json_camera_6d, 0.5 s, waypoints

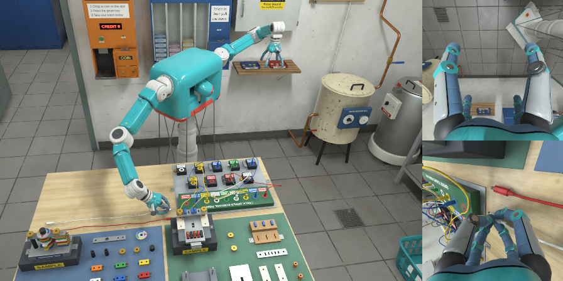R -211 326 1606, 61 52 60, -71 1 71, 2, tips 0 -3 120, 13 0 121, 0 12 121, -5 0 123. L 376 -487 2070, -4 80 60, -59 47 -66, 126, tips 0 73 123, 73 0 123, 0 -73 123, -73 0 123. Base. Camera 1267, 4 -80 -60
{"right": {"position": [-0.211, 0.326, 1.606], "rotation": [-0.362, 0.852, -0.378, -0.707, 0.013, 0.707], "gripper": 0.002, "thumb": [0.000, -0.003, 0.120], "index": [0.013, 0.000, 0.121], "middle": [0.000, 0.012, 0.121], "ring": [-0.005, 0.000, 0.123]}, "left": {"position": [0.376, -0.487, 2.070], "rotation": [0.810, 0.383, -0.445, -0.585, 0.469, -0.661], "gripper": 0.126, "thumb": [0.000, 0.073, 0.123], "index": [0.073, 0.000, 0.123], "middle": [0.000, -0.073, 0.123], "ring": [-0.073, 0.000, 0.123]}, "base": [0.000, 0.000, 0.000]}

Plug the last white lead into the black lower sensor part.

{"right": {"position": [-0.206, 0.244, 1.568], "rotation": [-0.067, 0.768, -0.637, -0.793, 0.347, 0.501], "gripper": 0.000, "thumb": [0.000, 0.018, 0.103], "index": [-0.018, 0.000, 0.096], "middle": [0.000, -0.018, 0.096], "ring": [0.031, 0.000, 0.088]}, "left": {"position": [0.376, -0.487, 2.071], "rotation": [0.810, 0.382, -0.446, -0.585, 0.469, -0.662], "gripper": 0.126, "thumb": [0.000, 0.073, 0.123], "index": [0.073, 0.000, 0.123], "middle": [0.000, -0.073, 0.123], "ring": [-0.073, 0.000, 0.123]}, "base": [0.000, 0.000, 0.000]}
